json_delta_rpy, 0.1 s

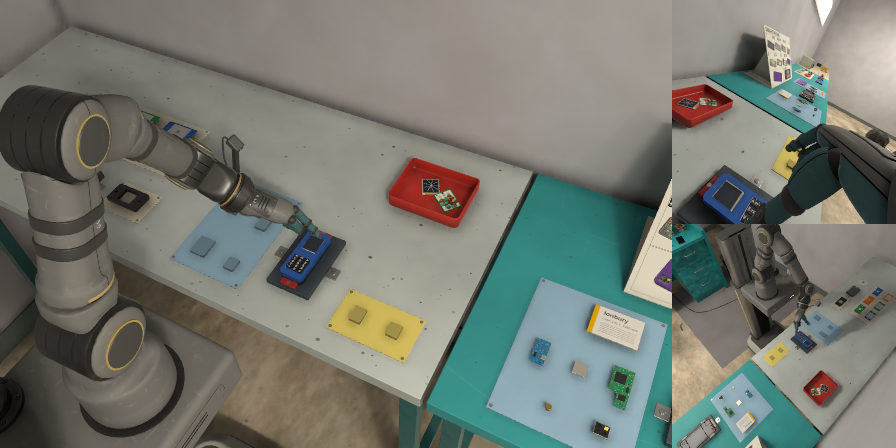R 418 -50 137, 35 -5 -93, -1 -100 5, 60, tips 13 -10 103, 13 87 104, 5 37 62. Base. Camera -122 -498 962, 53 36 -77, 49 -87 -7

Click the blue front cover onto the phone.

{"done": true}
